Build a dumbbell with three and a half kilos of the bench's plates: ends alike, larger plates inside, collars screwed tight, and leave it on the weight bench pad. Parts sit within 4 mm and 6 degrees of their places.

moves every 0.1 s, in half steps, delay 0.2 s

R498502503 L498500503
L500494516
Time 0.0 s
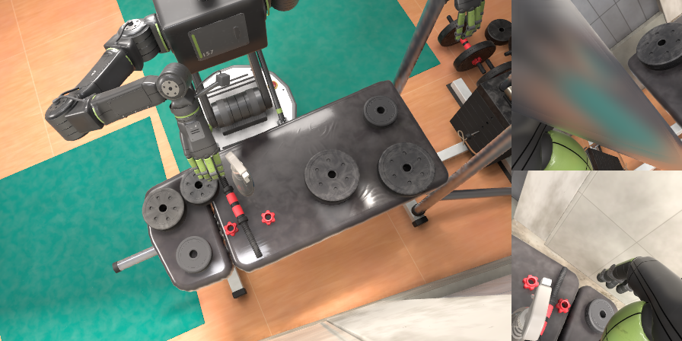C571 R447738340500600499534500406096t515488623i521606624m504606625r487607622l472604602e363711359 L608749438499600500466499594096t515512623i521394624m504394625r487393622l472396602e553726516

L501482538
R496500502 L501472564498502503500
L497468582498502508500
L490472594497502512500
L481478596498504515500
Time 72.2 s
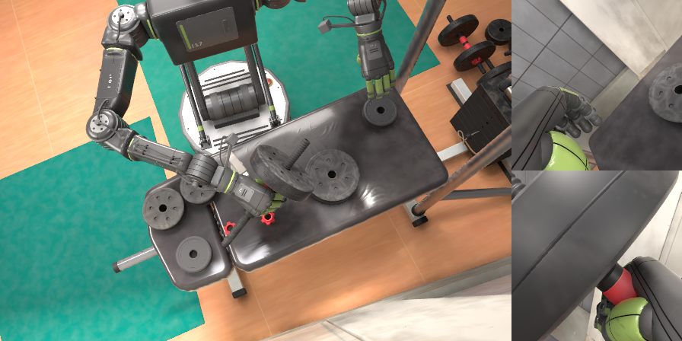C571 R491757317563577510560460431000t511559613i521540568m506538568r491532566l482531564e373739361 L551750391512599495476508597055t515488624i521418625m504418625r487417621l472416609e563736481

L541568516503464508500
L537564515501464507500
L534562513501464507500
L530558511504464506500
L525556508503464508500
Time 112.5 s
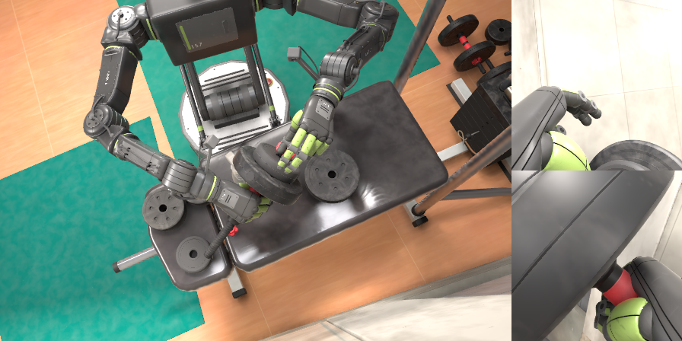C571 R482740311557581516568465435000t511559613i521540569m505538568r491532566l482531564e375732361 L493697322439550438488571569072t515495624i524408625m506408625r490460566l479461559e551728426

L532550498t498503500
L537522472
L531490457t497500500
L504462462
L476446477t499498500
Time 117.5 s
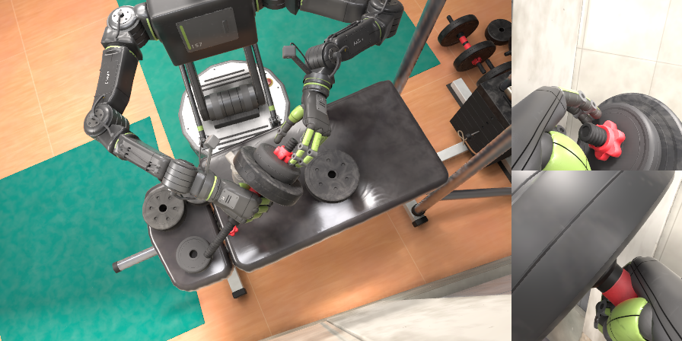C571 R483739311557581517567466435000t512559613i521540569m505538568r491532566l482530564e375732361 L495712331439550438454541579075t515498624i524408625m506408625r490460566l479461559e556733433

L496496500534472535500
L497496496535472533500
L500498496533474532500e480476477
L502500496528476528500
L501500498524480523500
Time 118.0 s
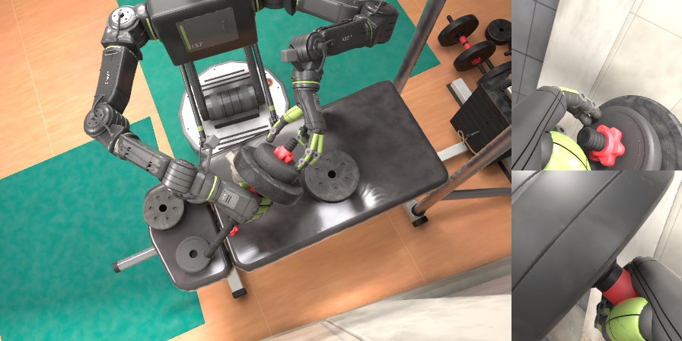C571 R483740311557581517568466435000t511559613i521540569m505538568r491532566l482530564e375732361 L495712329439550438428497569075t515498624i524408625m506408625r490460566l479461559e550727425

L498500499513488513500
hold
hold
hold
Lt500495500i500506500m500505500
hold
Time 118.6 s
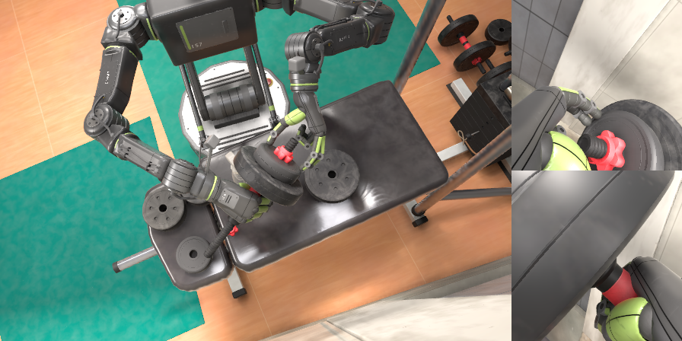C571 R483740311557581517568466435000t511559613i521540569m505538568r491532566l482530564e375732361 L496712328439550438422477558075t515498624i524408625m506408625r490460566l479461559e546722421

Lt500495500i500506500m500505500
Lt500495500i500506500m500505500
Lt500495500i500505500m500505500
Lt500495500i500505500m500505500
Lt500496500i500505500m500505500
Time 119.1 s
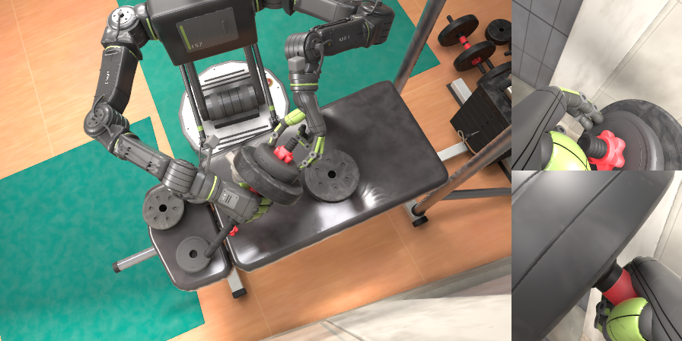C571 R483739311557581517568466435000t511559613i521540569m505538568r491532566l482530564e375732361 L496712328439550438422478558061t515492624i524417625m506415625r490460566l479461559e546722421

Lt500496500i500505500m500505500
Lt500496500i500505500m500505500
Lt500496500i500505500m500505500
Lt500496500i500505500m500505500
Lt500496500i500505500m500505500
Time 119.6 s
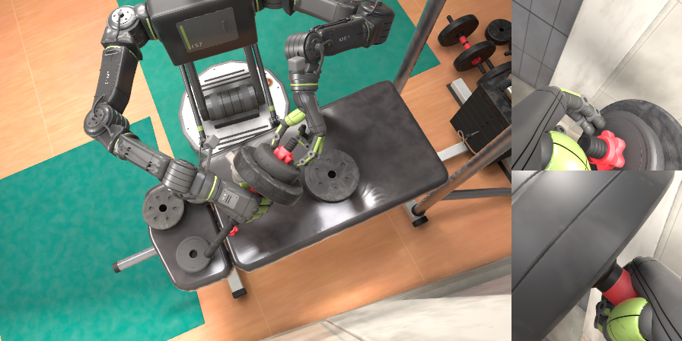C571 R483739311557581517567466435000t512559613i521540569m505538568r491532566l482530564e375732361 L496712328439550438422478559046t515485624i524424625m506423625r490460566l479461559e546722421

Lt500501500i500505500m500505500
Lt500501500i500505500m500505500
Li500505500m500505500
Li500499500m500505500
Lm500505500
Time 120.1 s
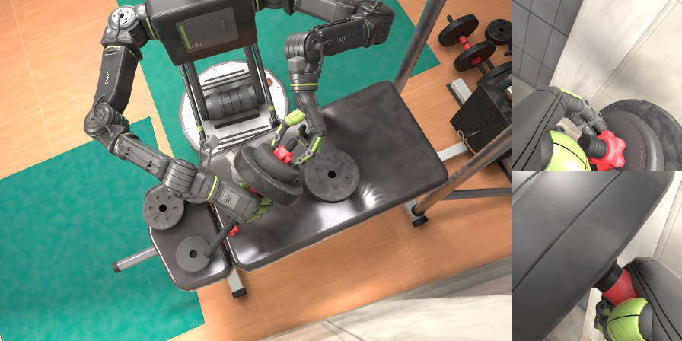C571 R483740311557581517568466435000t512559613i521540569m505538568r491532566l481531564e375732361 L496712328439550438422478558039t515485624i524431625m506431625r490460566l479461559e546722421

Lt501490499i499505499m500503499
Lt502472494i498514497m500511495r500499498l500500498
Lt504457486i498522493m500519491r500500497
Lt504455482i498522492m499522489l501500497
Lt505454481i497523491m498524488r500500497
Lr500500497l501499498
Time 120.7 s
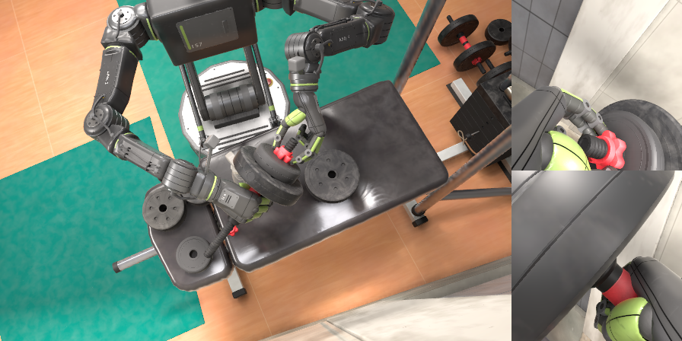C571 R483739311557580517567466435000t511559613i521540569m505538568r491532566l482530564e375732361 L496712328439550438422478558032t515481624i523435625m507434625r490460564l478461558e546722421

L496498503500500500500t508457482i496523491m502519491l501500498
Li497525490m505514494r500500497l500500498
hold
Lm502515493r500499497l500500498
hold
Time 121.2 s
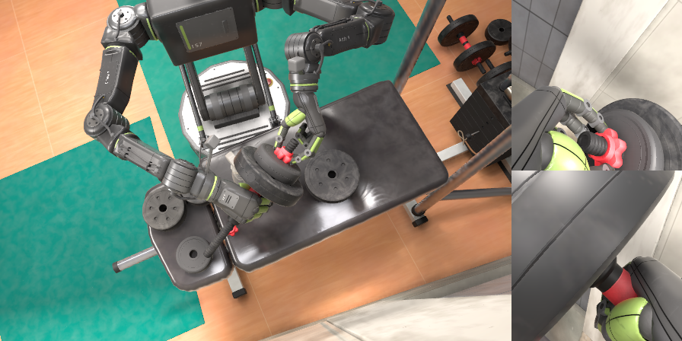C571 R483739311557581517567466434000t511559613i521540569m505538568r491532566l482530564e375731361 L496712328439550438422477559025t513478624i526435625m503441623r490460560l479460554e546722421

L497498505
Lt511457481i491523490m501516492r500499498l500499499
hold
L496498503
Lt507458482i497527489r500498499l500499499
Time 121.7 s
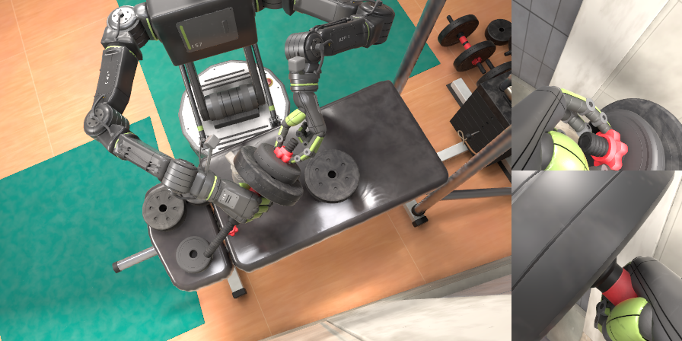C571 R483739311557580517567466434000t511559613i521540569m505538568r491532566l482530564e375731361 L496712328439550438422477559025t511478624i527436625m504440624r490459557l479460552e546722421

L498498504498502499500
L498496504489508490500t501459482i498529488m502513493
L496496503480516481500
L496496503476518477500
L496494503476518477500t496458482i501528489m501510494
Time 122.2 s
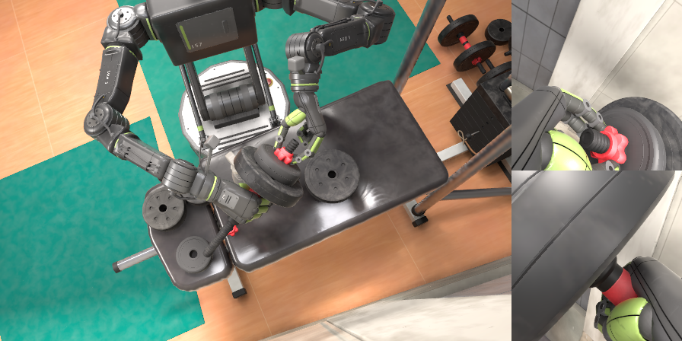C571 R483739311557580517567467434000t512559613i521540569m505538568r491532566l482530564e375731361 L496712328439550439423481561025t520477624i522433626m504442623r490457556l478458551e547723422

L496494503477520475500t494458482i502530488m501509495
L496496504475520474500
L496496504474520476500t494458482
L494496504476520477500t493458482i504528490
L494496504476518477500t492458482i504529489e514516521
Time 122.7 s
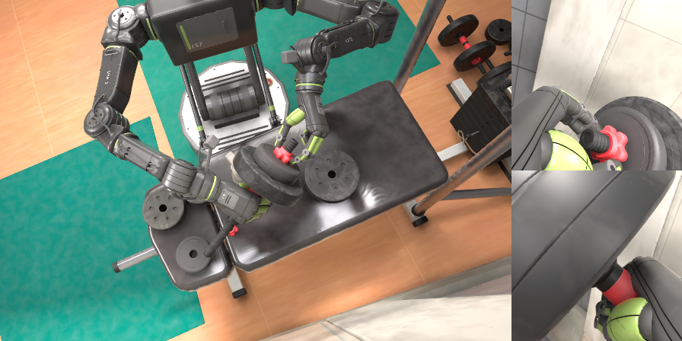C571 R483739311557580517567466434000t512559613i521540568m505538568r491532566l482530564e375731361 L496711328439551439435513575025t522477624i516431625m504444623r490457556l478458551e551728426

L494496504476518477500t493458482i502531488
L493496505478520478500t497459482m501513494
L495500506478520478500t504460483i495527489m501516493
L495500506477520475500t509460483m500517492
L495500506480520477500
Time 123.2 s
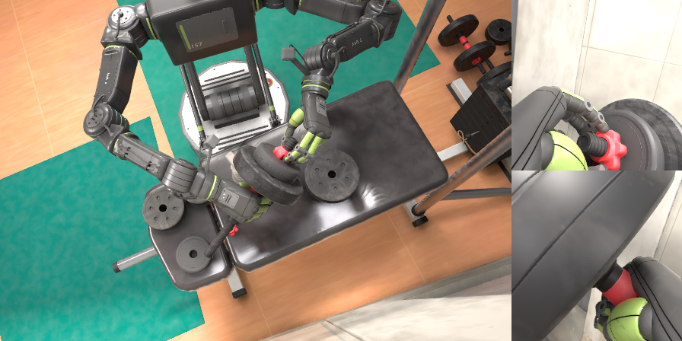C571 R483739311557580517567466434000t512559613i521540569m505538568r491532566l482530564e375731361 L495710328440550438455543578025t506477623i526435625m505439624r490457556l478458551e554732430

L493500505488512487500t509459483
L495500506496504496500
L495500506
hold
L493500505501502498500t508458482i498528488
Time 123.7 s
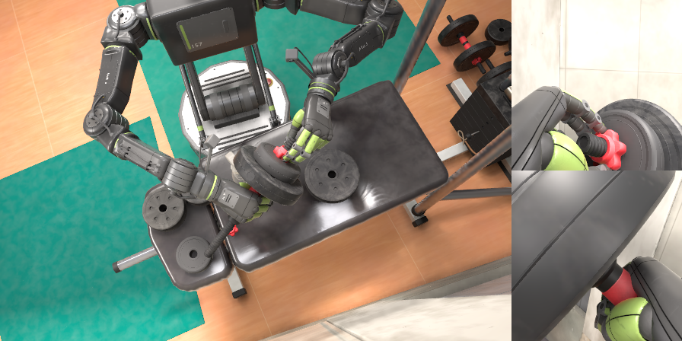C571 R483739311557580516567465435000t511559613i521540569m505538568r491532566l482530564e375731361 L495710328440550437472561575026t510477623i522433626m503439624r490457556l478458551e556734433

L493500505494510490500
L490500506486516484500i500527490m502515493
L489500508481518479500
L487500509480518478500t501458482i501531487m503513493
L487500509480518478500
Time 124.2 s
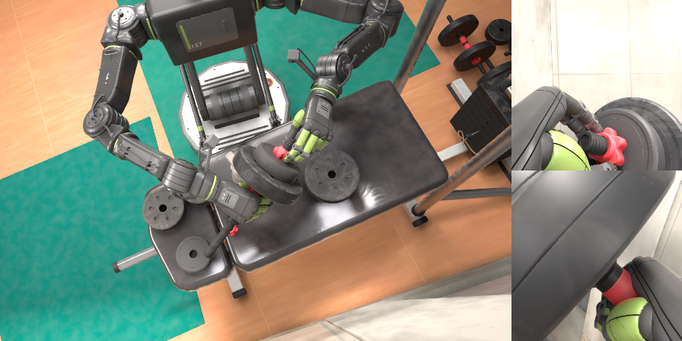C571 R483739311557580516567465435000t511559613i521540568m505538568r491532566l482531564e375731361 L495710328439550438481567572027t516478624i519431626m503441624r490457556l478458551e556733434

L487500509480518478500i496528488m501513494
L489498508480518478500
L489498508481516479500
L489498508487510487500
Lt506458482
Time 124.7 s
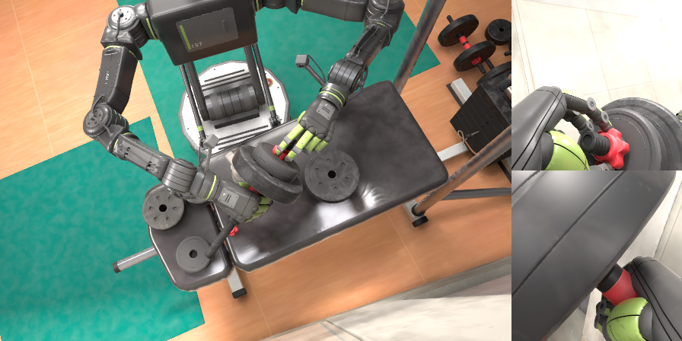C571 R483739311558580516567464435000t512559613i521540569m505538568r491532566l482531564e375732361 L495710328439550438506581559024t512477624i531437624m507440624r490457556l478458551e556733434

hold
Lt507457482i488525489
L489498508498504495500
L492498507492510489500t508457482i489526488
L492498507485514481500
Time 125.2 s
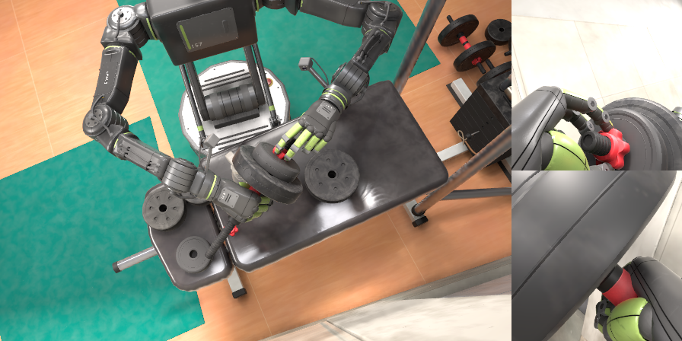C571 R483739311558580515567464435000t512559613i521540569m505538568r491533566l482530564e374732361 L495710328440549438513583554024t513478624i531437625m507440624r490457556l478458551e556737433

L492500507480518478500
L492498507478518478500i496528488
L492500507480518478500
L491498509480518477500t501458482i499529489
L491498509480518477500i504532487m502509495
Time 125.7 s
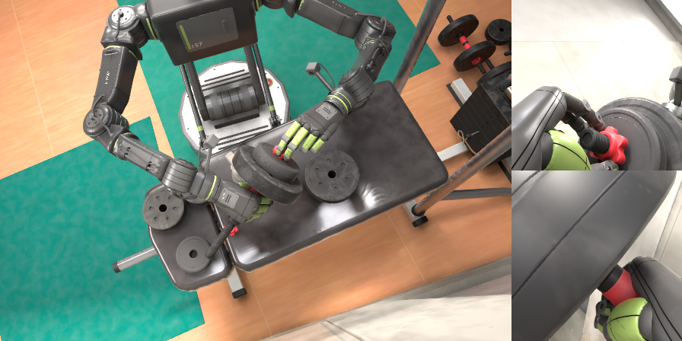C571 R483739311557580516567465435000t512559613i521540569m505538568r491532566l482530564e375732361 L495710328440550438531587538026t518477624i521432626m504441624r490457556l478458551e552746427

L492500507481518479500t495458482m501508496
L490500506488512485500
Lt490459482i499532487
hold
Lt488459482
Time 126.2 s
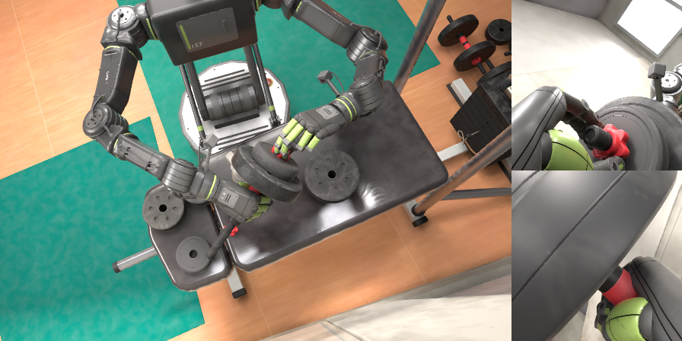C571 R483739311558580515567463436000t511559613i521540569m505538568r491533566l482530564e374732361 L495710328439549438550585518024t525477624i521431626m505443624r490457556l478458551e547749420

Lt495468489i497524491m501506497
Lt496488498i499508498m500502499
Lt501501500i500499500m500499500
Lt500503500i500497500m500497500
Lt500504499i500495500m500494500
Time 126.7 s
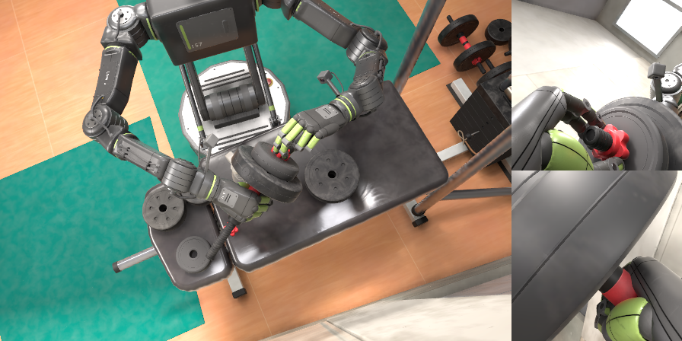C571 R483739311558580515567463436000t511559613i521540569m505538568r491533566l482530563e374732361 L495710328439549438550585518025t525478624i523432626m505443624r490457556l478458551e547749420

Lt494513499i500484499m500475501r500502504l500501504
Lt491518500i500476499m501463501l500501503
Lt492513500i500485499m502463499r500502507l501502506
L496502504t495505501i500496500m502486500l500500503
Lm501502501l500500503
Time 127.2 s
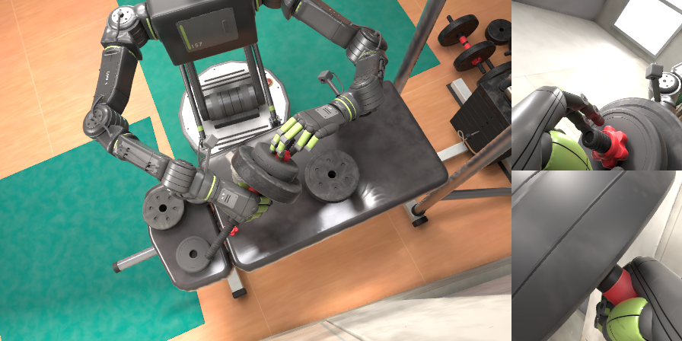C571 R482740311558580516567464436000t511560613i521540569m505538568r491532566l482530563e374732361 L494710329439549438551584517058t521490624i524415625m505421625r490459559l478459554e547749420

Lt498499500r500500502l500500502
Li500501500m500505501r500500502
Lr500500502
Ll501500501
hold
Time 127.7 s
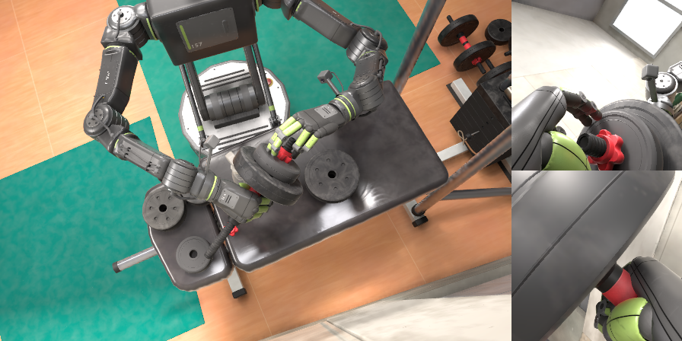C571 R483739311557580516567466435000t512560613i521540569m505538568r491532566l482530563e375732361 L494710329439550438551584518070t515495624i524411625m506410625r490460564l478460558e547749420

L498496508
L511486522l500501501e507496508
L528472537e517486520
L536464543502498501500
L536462539504494502500
L529462514506482501500
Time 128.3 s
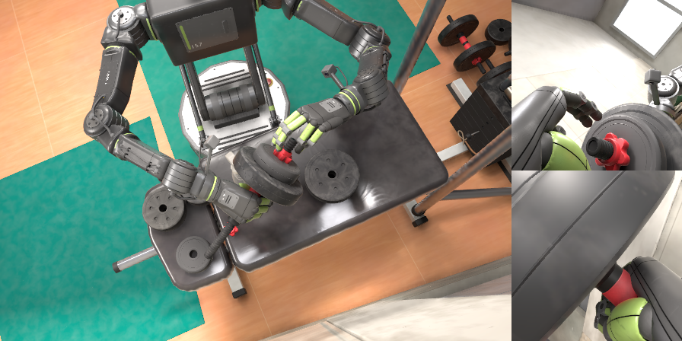C571 R483740311557581517567466435000t512560613i521540569m505538568r491533566l482530563e375732361 L498707332440550438551584518069t515495624i523411625m507411625r490460566l479461560e550747423

L520460488513472500500
L511462474515466501500
L506468470513464500500
L504474471513464500500
L502476474513464500500
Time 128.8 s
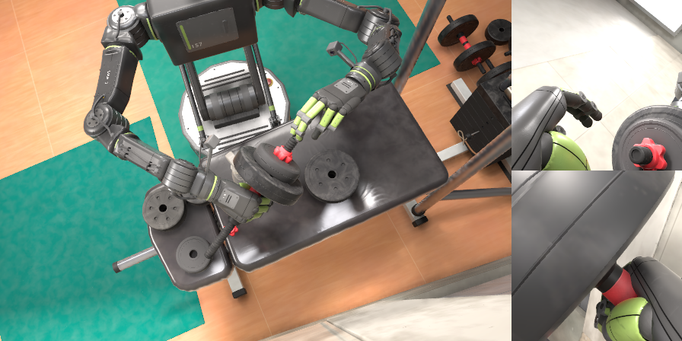C571 R483739311557581517567466435000t511560613i521540569m505538568r491533566l482530563e375732361 L506697333451555432545582534069t515495624i523411625m507411625r490460566l479461560e553737429

L500478478513464500500
L497482479513464500500
L495486479513464500500e484456492
L494488481512464499500
L496490482512464499500
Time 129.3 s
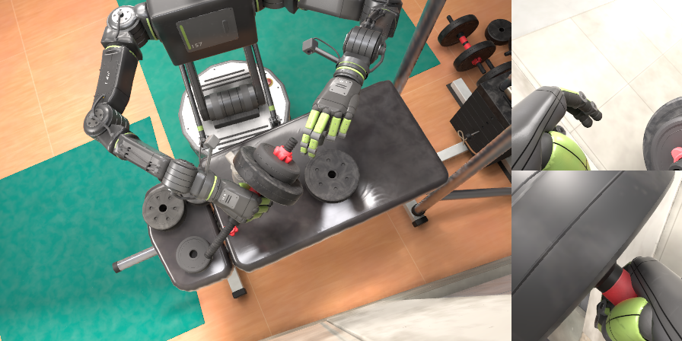C571 R483739311557581517567466435000t511560613i521540569m505538568r491533566l482530563e375732361 L510692324475565428529576558069t515495624i523411625m507411625r490460566l479461560e552722429

L495492484513464500500
L494494486513464500500
L495496488514462498500
L494496490513464497500
L492498489512464499500
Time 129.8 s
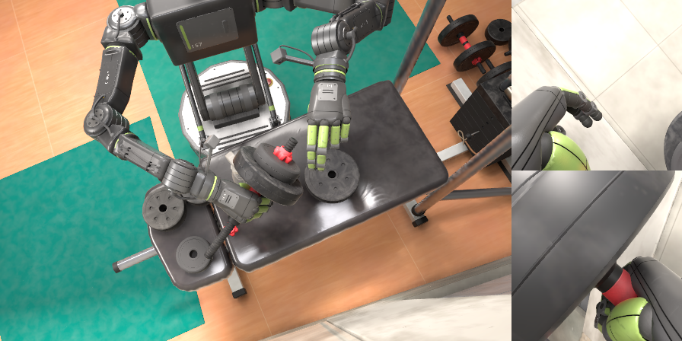C571 R483740311557581517568466435000t511560613i521540569m505538568r491533566l482530563e375732361 L511689318498574433507567574069t515495624i523411625m507411625r490460566l479461560e545710424

L492500489513464500500
L492500489514464498500e447470471
L493502492513468497500
L494500495510474498500
L496500500505486498500
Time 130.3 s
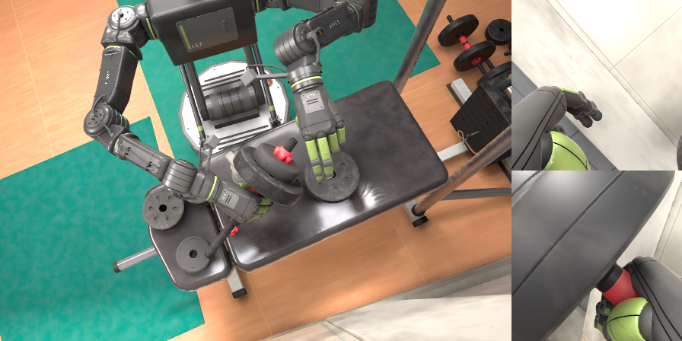C571 R483740311557581517568466435000t512560613i521540569m505538568r491533566l482530563e375732361 L511690315520582447480557580069t515495624i523411625m507411625r490460566l479461560e532700417

hold
hold
L496500504500500500500
hold
L494500504 B500501501
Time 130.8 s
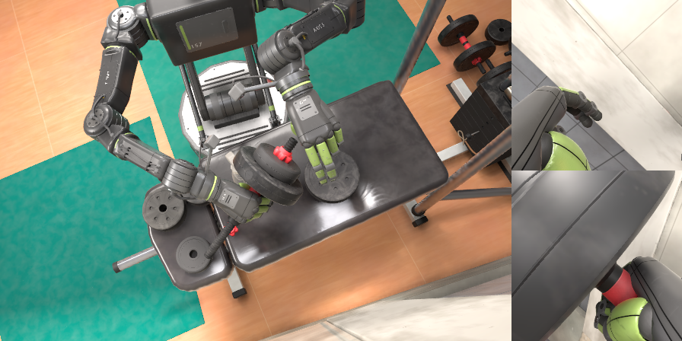C571 R483740311557581517568466435000t512560613i521540569m505538568r491533566l482530563e375732361 L511690314527584453471553580069t515495624i523411625m507411625r490460566l479461560e526697414

B499507511
B496517528
B493528545
B492535555
B491537557
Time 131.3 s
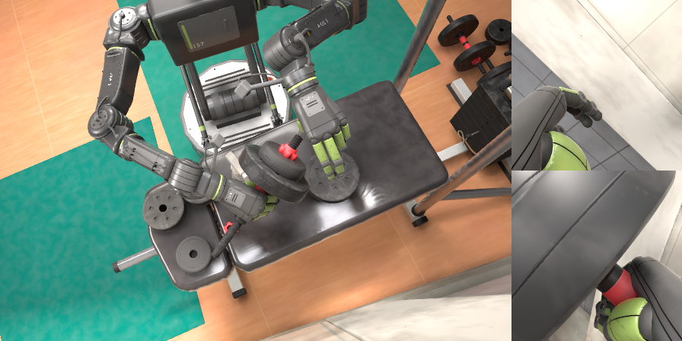C571 R489739313557580519569465437000t512560613i521540569m505538568r491533566l482530563e382732360 L518690318529584455469553579069t515495624i523411625m507411625r490460566l479461560e530697419

B490532550
B492522534
B496509515
hold
hold
